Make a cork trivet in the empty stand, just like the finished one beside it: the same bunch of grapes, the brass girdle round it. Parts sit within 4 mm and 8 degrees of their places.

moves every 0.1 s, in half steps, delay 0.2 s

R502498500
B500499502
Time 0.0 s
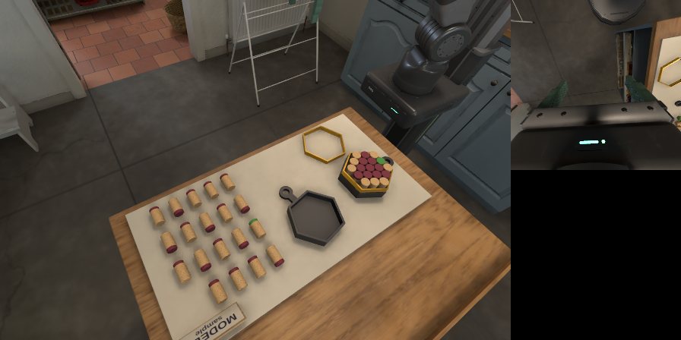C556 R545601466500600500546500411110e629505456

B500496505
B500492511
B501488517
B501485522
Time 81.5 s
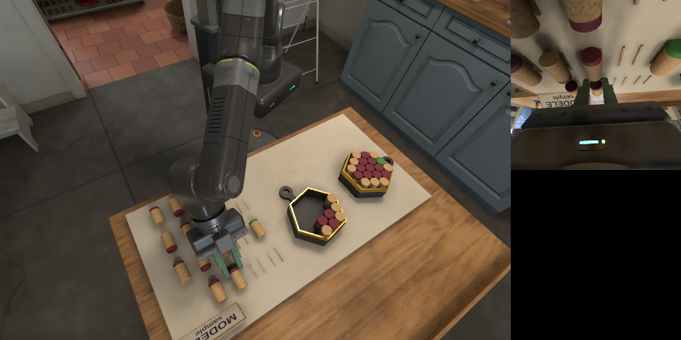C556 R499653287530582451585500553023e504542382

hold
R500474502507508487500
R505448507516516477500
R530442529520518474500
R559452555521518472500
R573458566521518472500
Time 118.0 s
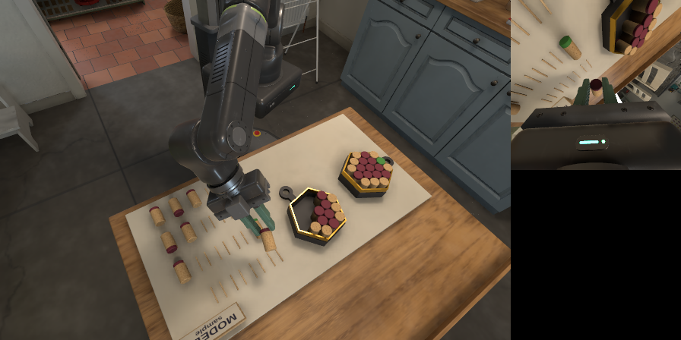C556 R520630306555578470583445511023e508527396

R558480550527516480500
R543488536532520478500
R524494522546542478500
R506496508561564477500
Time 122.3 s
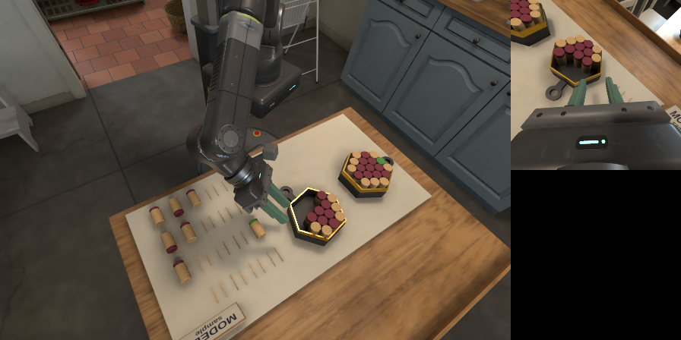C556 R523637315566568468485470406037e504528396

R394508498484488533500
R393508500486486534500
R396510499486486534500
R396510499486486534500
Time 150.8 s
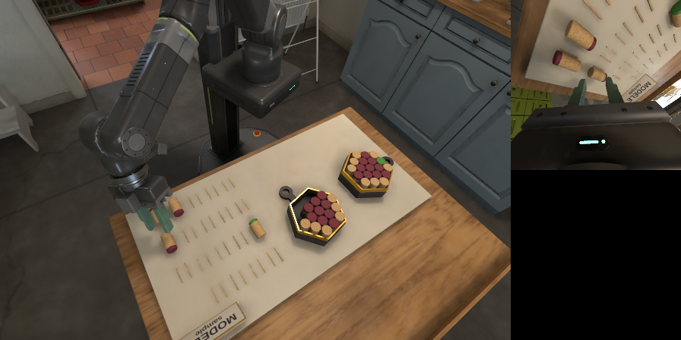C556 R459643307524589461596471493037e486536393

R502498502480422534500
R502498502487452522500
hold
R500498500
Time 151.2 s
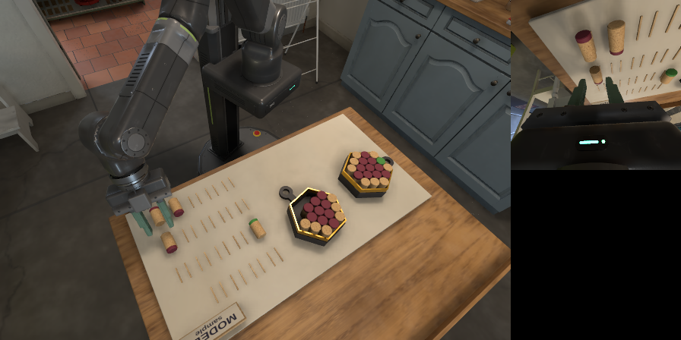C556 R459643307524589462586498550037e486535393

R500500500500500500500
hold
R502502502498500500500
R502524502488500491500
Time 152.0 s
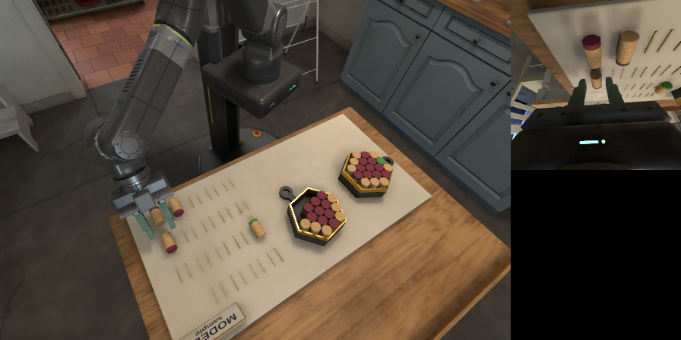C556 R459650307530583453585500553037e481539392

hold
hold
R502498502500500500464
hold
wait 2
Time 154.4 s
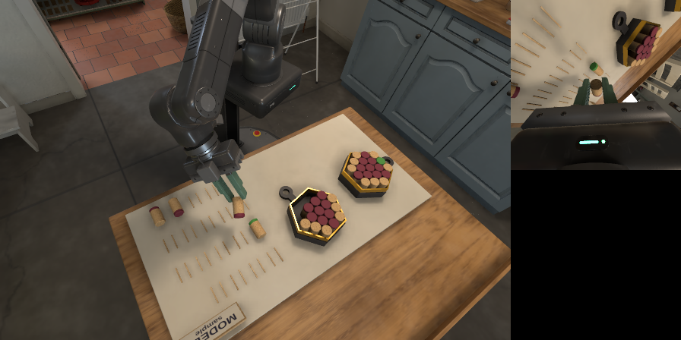C556 R506631324549582469585447494023e505519407

R591480533526522483500
R585482532526522483500
R572488527526522483500
R554494523530524484500
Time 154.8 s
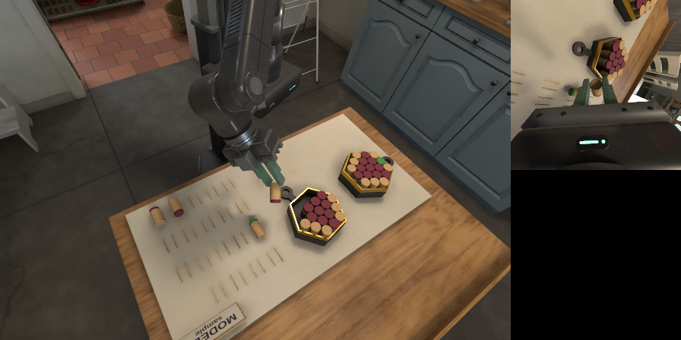C556 R529626331555580477573440466023e513516412

R530496513537540484500
R509498504545558484500
R502498502549566484500
R500498502549566484500
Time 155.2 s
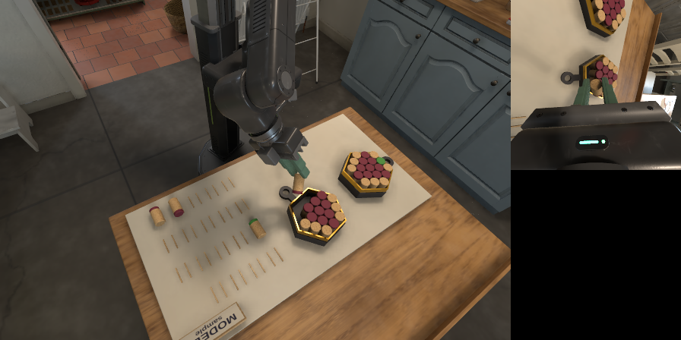C556 R536626334559579482554445437023e515515413

R500498502549566484500
R500500502549566484500
R500500502549566484500
R500498502546562486500
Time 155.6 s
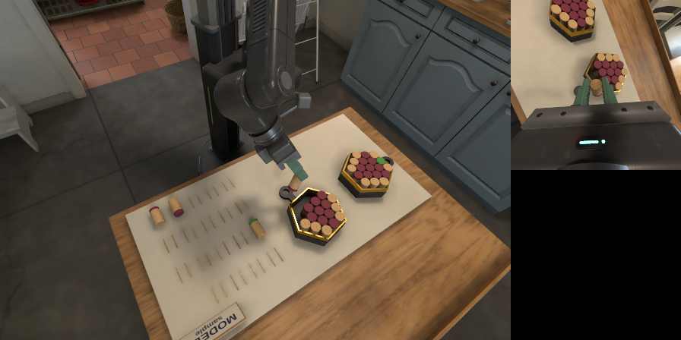C556 R536626334559579482508472404023e515515413

R500498502528540492500
R502498502
R502498502502502498500
hold
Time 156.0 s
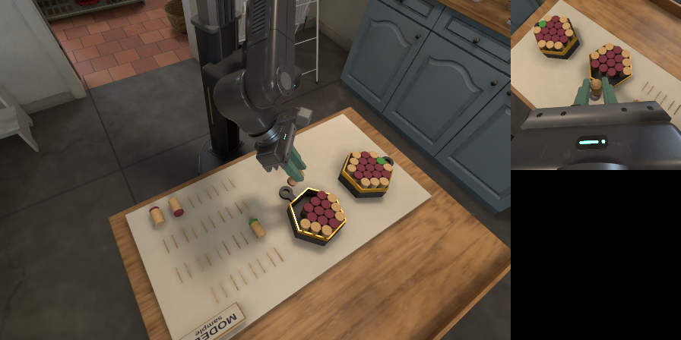C556 R536626334559579482471499404023e515515413

hold
R526504496493500484500
R548510488489500469500
R546516488488500462500
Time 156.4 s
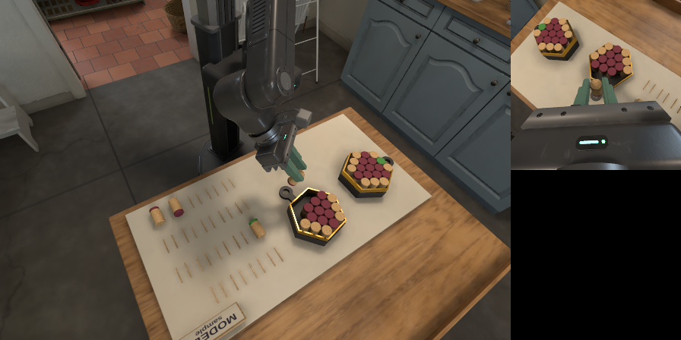C556 R537626334560578482471500404023e515516411

R533518491488500464500
R517522496493500478500
R506526499
R502534502
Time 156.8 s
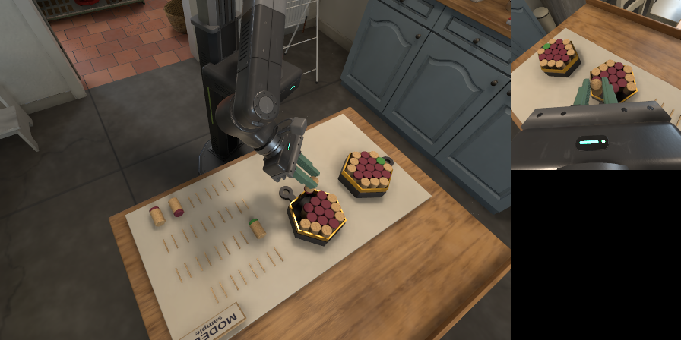C556 R546630331578558476471500404023e511522403

R501538504
R500534502
R500526502498500500510
R500514502498500500508
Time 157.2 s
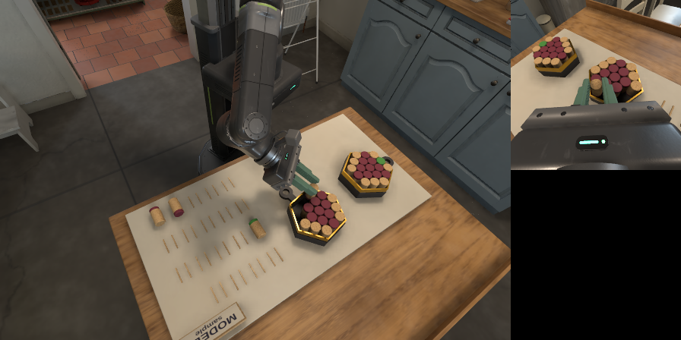C556 R546638331578557476471500404023e511526397

R502502502500500500500
R502498502
hold
hold
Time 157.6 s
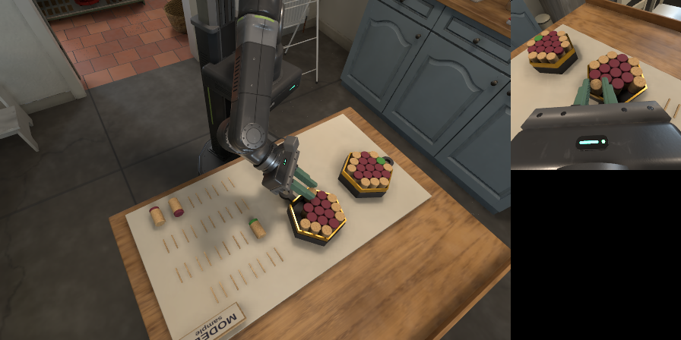C556 R546640331579557476471500404033e510527396

hold
hold
R500480502509506512500
R494466501517512524506
R467472499520514527500
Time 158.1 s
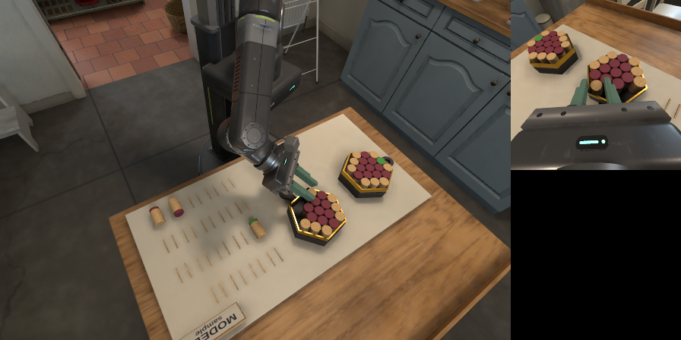C556 R546640331578558476470501405031e512525398

R438492494522516528500
R424500491520516527500
R428500492520514527500
R426502491522514528500
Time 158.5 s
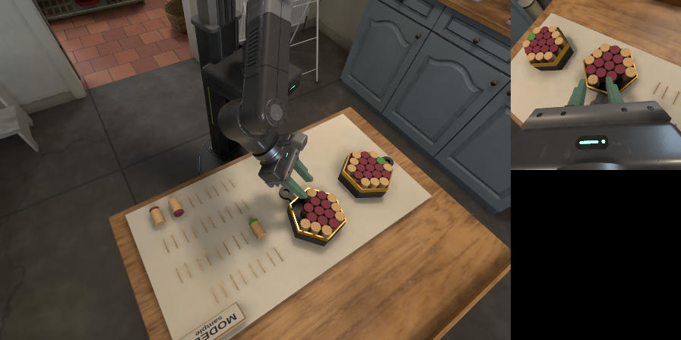C556 R535636329559578480458509410037e514521404

R422504490522514530500
R420506490520514529500
R422506492520514527500
R422508492522514528500
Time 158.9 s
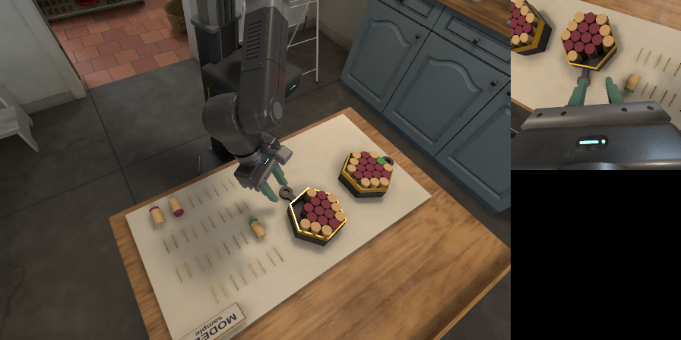C556 R520636327542590487448513416037e513522403

R422508490522514530500
R422508490520514529500
R422508492520514527500
R422510492522514528500
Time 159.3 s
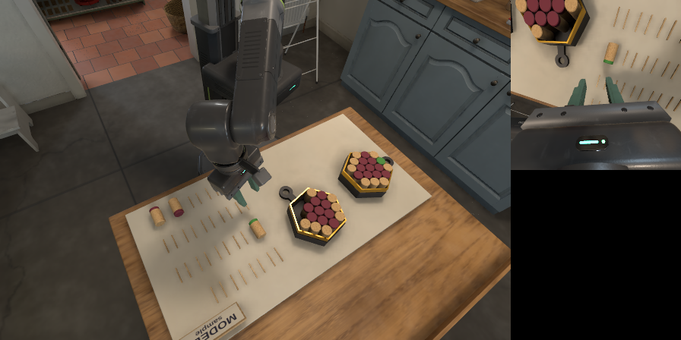C556 R503638325521598499436513424037e511526397

R422512490522514528500
R424512491520514527500
R424512493520514529500
R426512493520514529500
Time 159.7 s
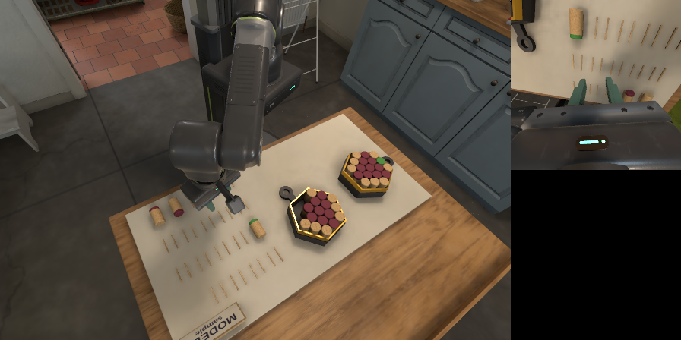C556 R485640322502599514426511434037e508535388

R430512492522514528500
R442512493522514528500
R456512496519512525500
R475508501511506517500
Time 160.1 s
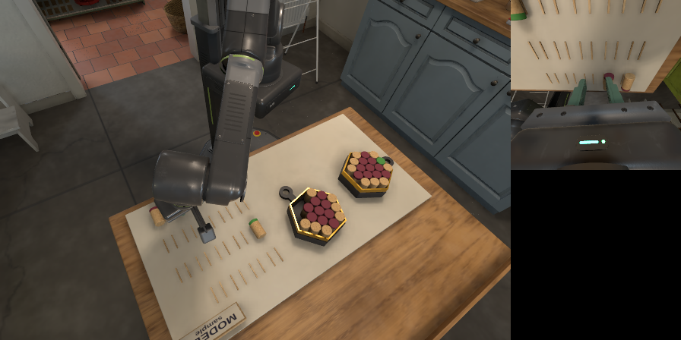C556 R469643320484594531417504444037e505547378

R491502502505502507500
hold
R502498502
R502502502502500500500
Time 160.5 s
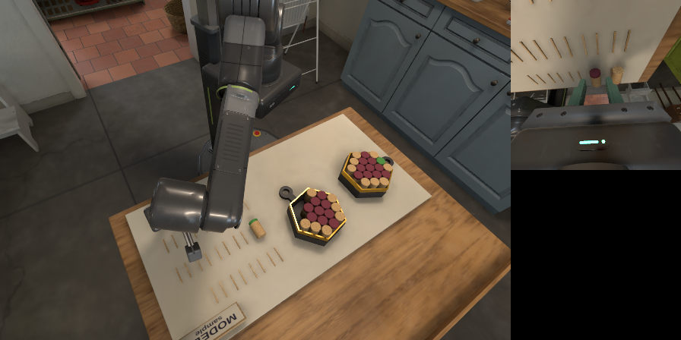C556 R465645319476589539415500448037e505552375

R502518502513498507500
R502536502522498513500
R502538500516498510500
R500526502
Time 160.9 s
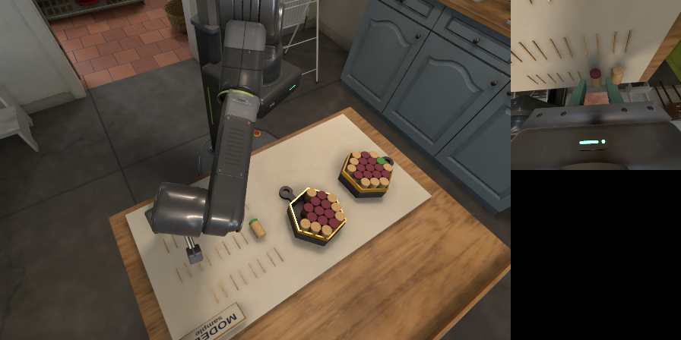C556 R465649320471584547415500447037e506558371

hold
R499500504
hold
R500500502500500500464
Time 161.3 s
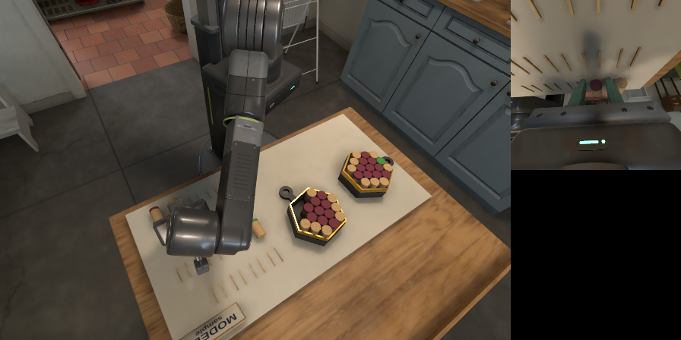C556 R465653319470582548415500447037e506562369

hold
hold
hold
hold
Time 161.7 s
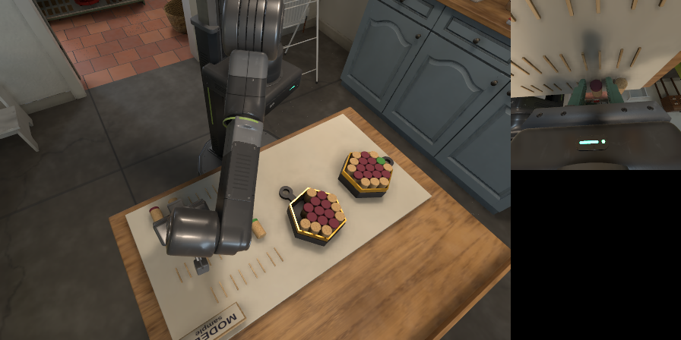C556 R465653319470582549415500447035e506562369

hold
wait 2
R500472502490494490500
R503450503483486478500
R530448505480484473500
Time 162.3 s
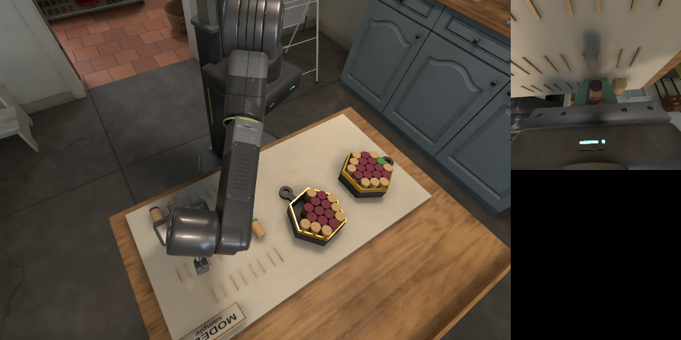C556 R465653319470583548416501446023e506559371

R557462503480484473500
R567468501480484473500
R563472502480484473500
R565474503478484472500
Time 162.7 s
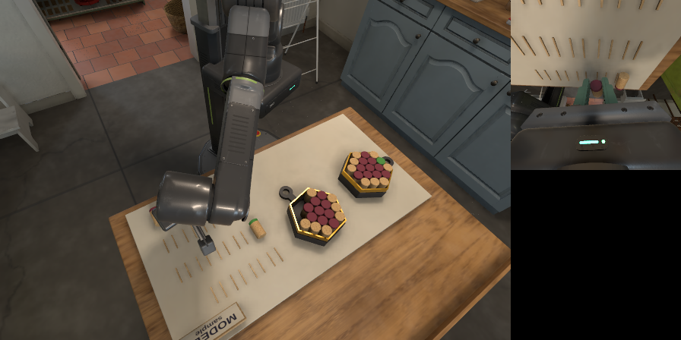C556 R473643320483593531424508436023e508543381

R569472501478484472500
R569472501480486473500
R567474501480484473500
R567476501480484473500
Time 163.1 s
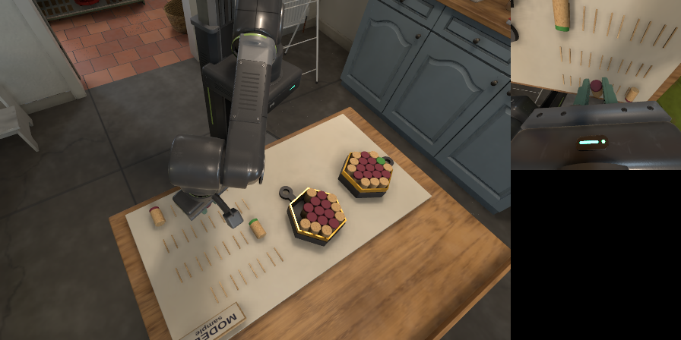C556 R488637320500599514434511425023e511533390

R569476501480484473500
R569476501480484473500
R569476503480484473500
R569478503480484473500
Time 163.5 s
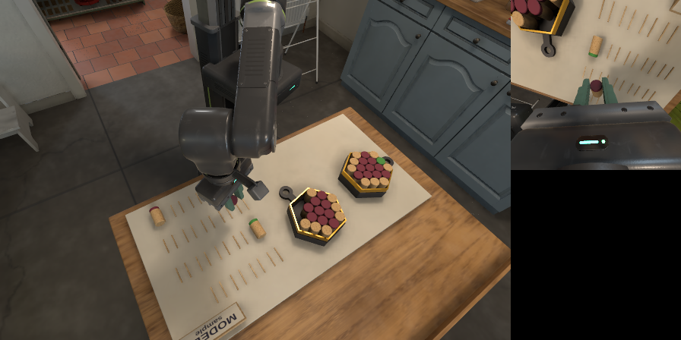C556 R503632319519598500446511416023e512526397

R567480501480484471500
R566482501480484471500
R561482502480484473500
R551488503480484473500
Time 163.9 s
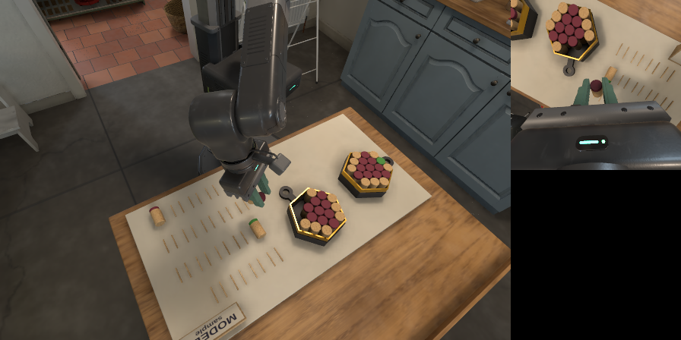C556 R518628319540591489459507409023e513522402

R538492503479486475500
R520496501488492483500
hold
hold
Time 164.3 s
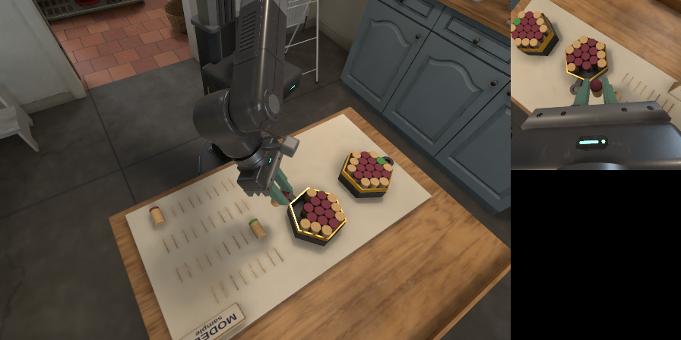C556 R528626319558579482470500404023e512522403

hold
hold
R526504496495500485500
R550508489491500469500
R546514488490500463500
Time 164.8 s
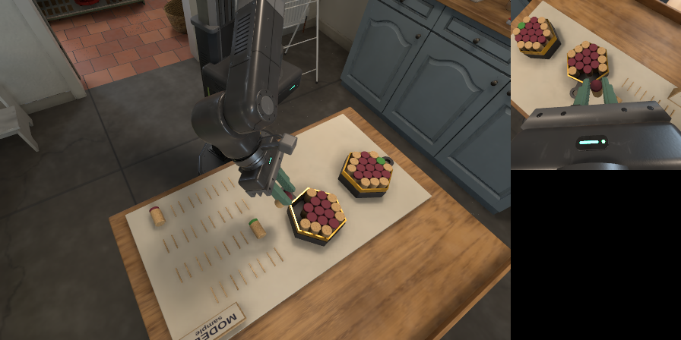C556 R529626319560578481471500404023e511523402

R532516493490500463500
R519520498493500476500
R508526502496500489500
R505534503
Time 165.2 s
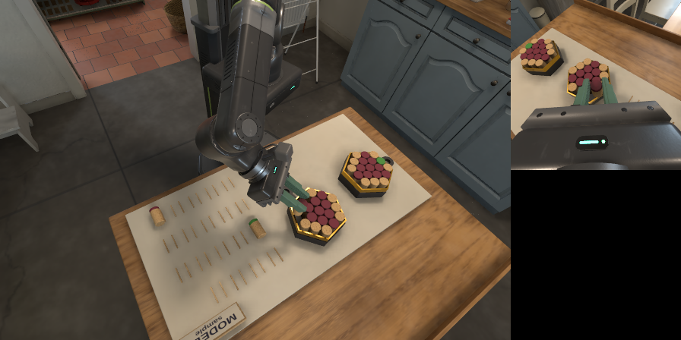C556 R538629317578559477471501404023e508528395

R502538502
R500534502
R500524502500500502510
R500514502500500502508
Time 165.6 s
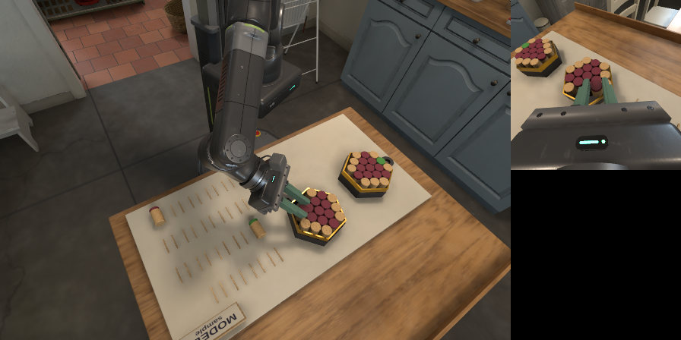C556 R539637317579556476471501404023e507533390

hold
hold
hold
hold
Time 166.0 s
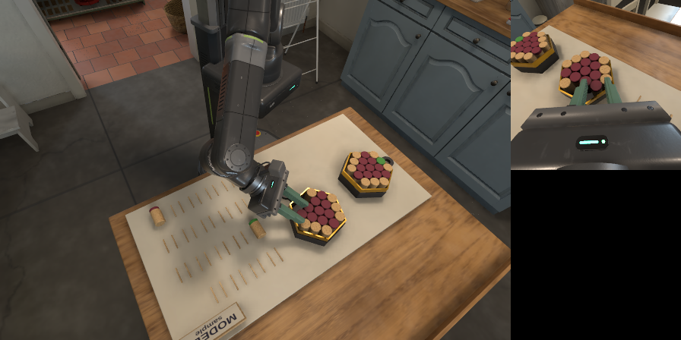C556 R539640316579557476471501404031e507534389

R502480502494502515500
R495466503489504530505
R470480504488504536500
R440506501490502537500
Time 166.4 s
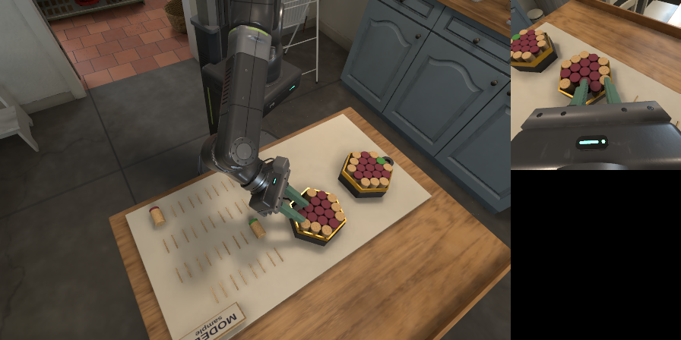C556 R538636317572564473470493405031e510528395

R426518500492502537500
R424520499491502539500
R428524502491502539500
R430524502491500539500
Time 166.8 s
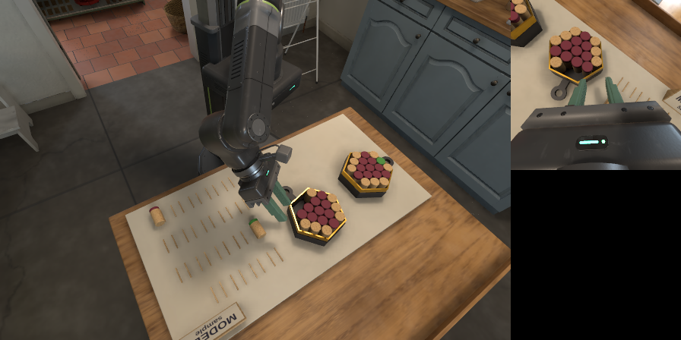C556 R524639316551579467472478406036e511525399

R440522503493500539500
R455520500493494539500
R477512501485464540500
R494504501479430538500
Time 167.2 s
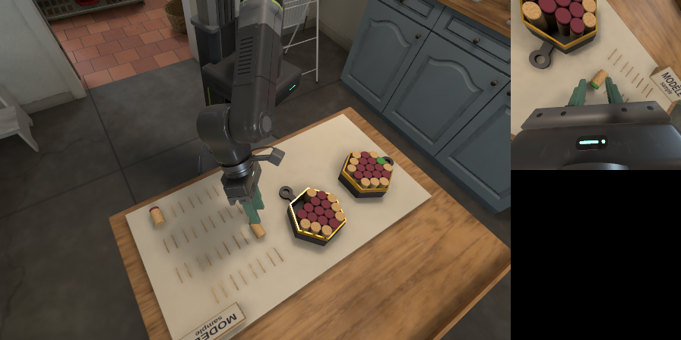C556 R510644316527588462482466408036e512524400

R500498502477416540500
R501498504475412539500
R501498504477412538500
R500500502477412538500
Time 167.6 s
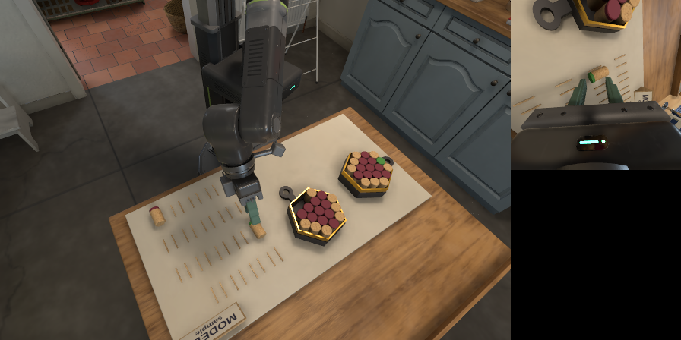C556 R510645316524589461546454424036e513524400

R500500502477412538500
R502498502477412538500
R502498502475412539500
R500498502475410539500
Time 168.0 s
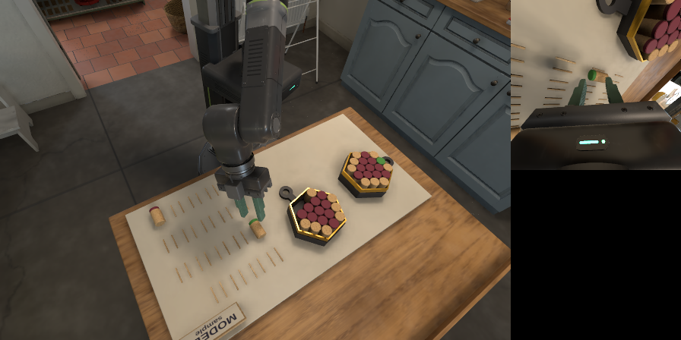C556 R510645316524589462592466480036e513524400

R500498502477410538500
R500498502479418536500
R502500502486450524500
R502498502494482507500
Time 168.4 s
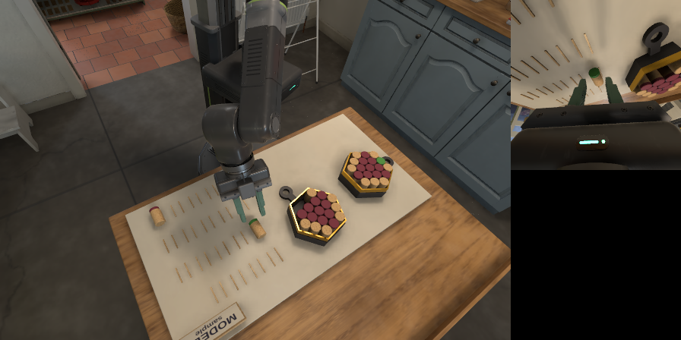C556 R510645316524589462589496546036e513524400

hold
hold
R502520502488500491500
R500538502476500486500
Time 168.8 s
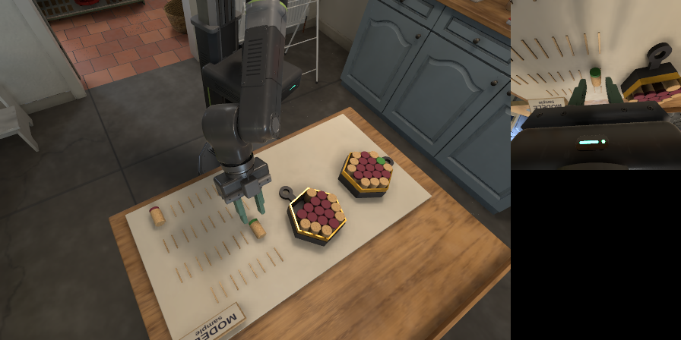C556 R510645316524589461585500553036e513524400

R496536501482502490500
R500524502
R502512502
hold
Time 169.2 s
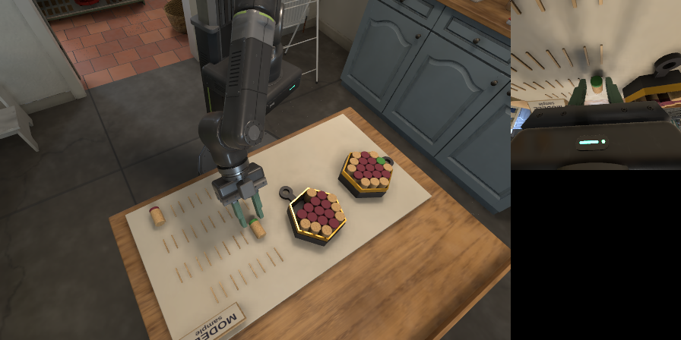C556 R510652316530582451585500553036e509527396

hold
R500498502500500500464
hold
hold
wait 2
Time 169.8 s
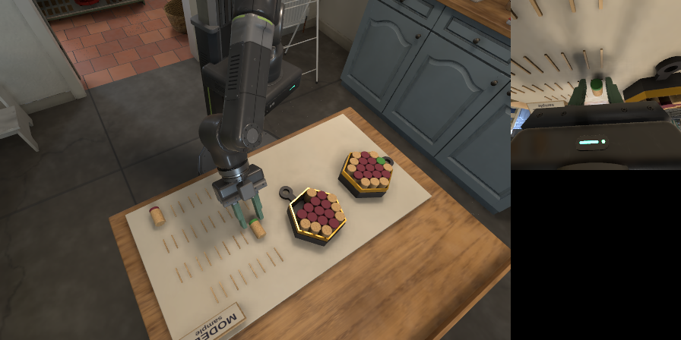C556 R509652316530582451585500553036e509527396

hold
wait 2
R502474502509506488500
R505448505519512478500
R523438517524512475500
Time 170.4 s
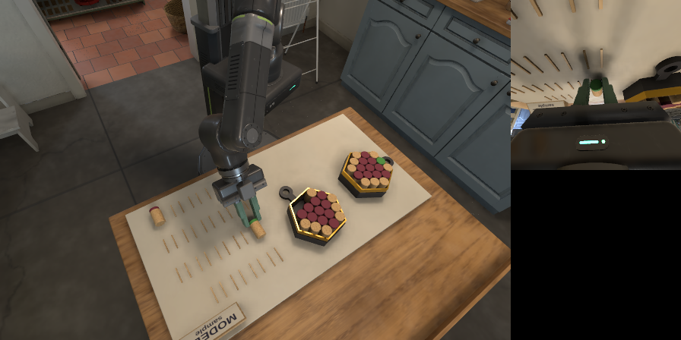C556 R510651316532582453586495551023e508527397

R546440531525512473500
R558440536525514473500
R559442538526514475500
R557446538528512478500
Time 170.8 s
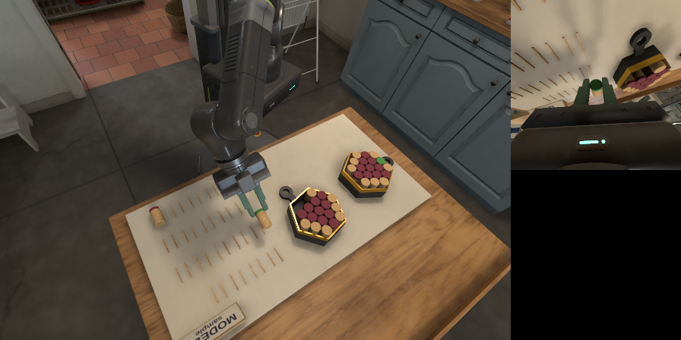C556 R518637321544582464587469538023e510521404

R556452535530512478500
R546462531530512478500
R534474522532516478500
R518486512542542479500
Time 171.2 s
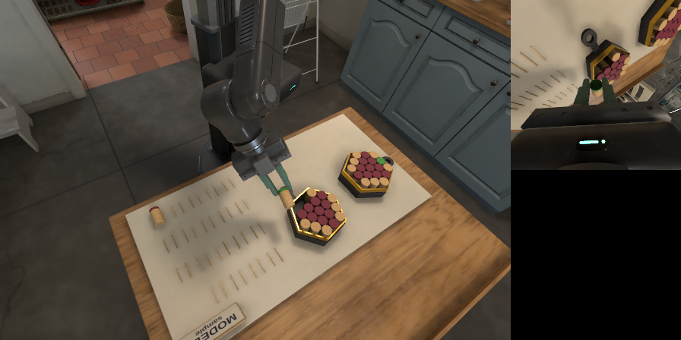C556 R528628328554581476584451523023e513517410

R507496506554566479500
R502498502558578480500
R500498502560580481500
R500498502560580481500
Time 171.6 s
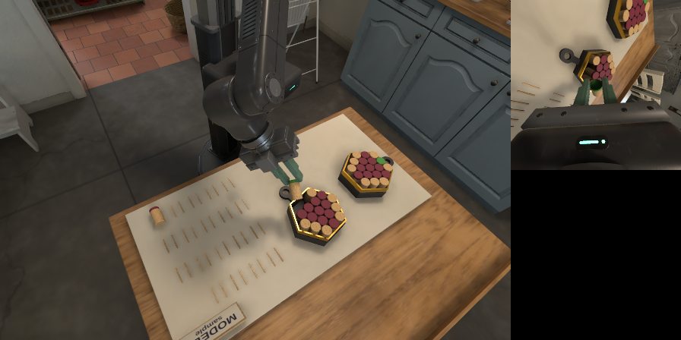C556 R532626330559579482571439464023e513517409

R502498502559580483500
R502500502559582483500
R502500502560582481500
R500498502560580481500
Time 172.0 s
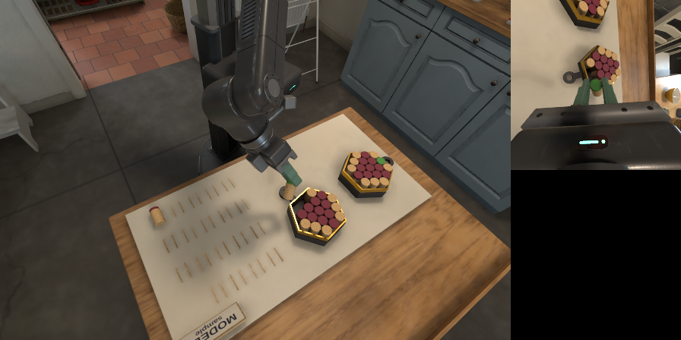C556 R532626330559579482523462410023e513517410

R500498502555574482500
R500498502535548490500
hold
hold
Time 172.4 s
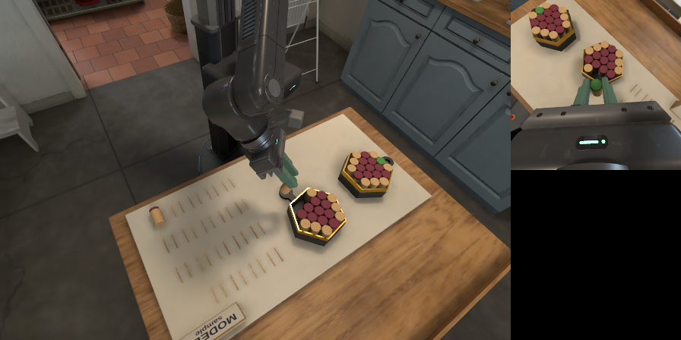C556 R532626330559579482474497403023e513517409

R502498502500500500500
hold
hold
R526504496495500485500
R548510488490500471500
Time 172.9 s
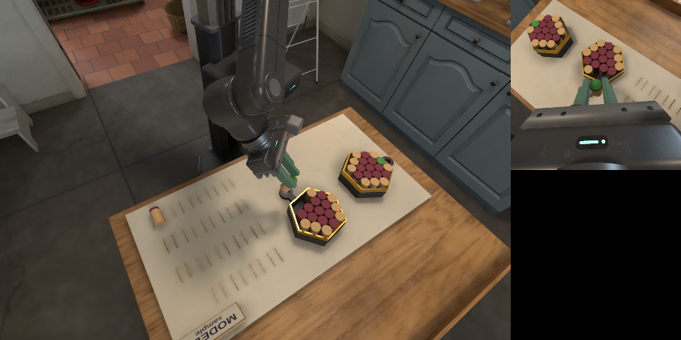C556 R532626330559579482471500404023e513517410

R544518487490500465500
R531520491489500467500
R517522496492500480500
R508526500
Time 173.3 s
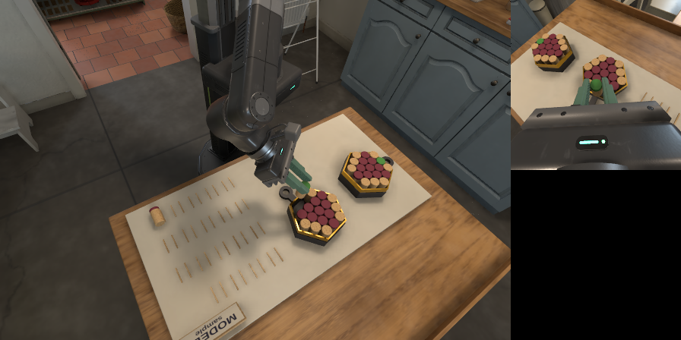C556 R541630327576560477471500404023e510522402

R503532503500500498500
R502538502
R500534502
R499524504500500500510
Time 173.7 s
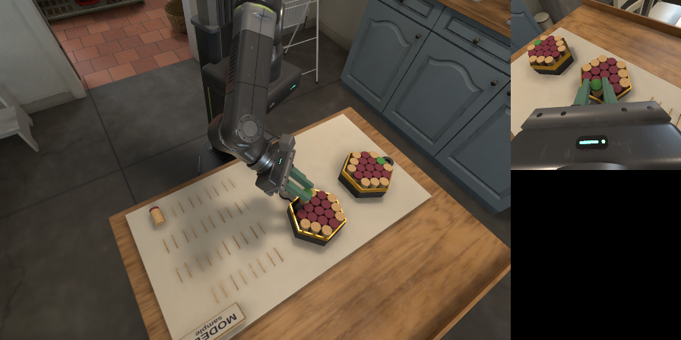C556 R542637327578559477471500404023e509527397

R499512504500500500508
hold
hold
hold
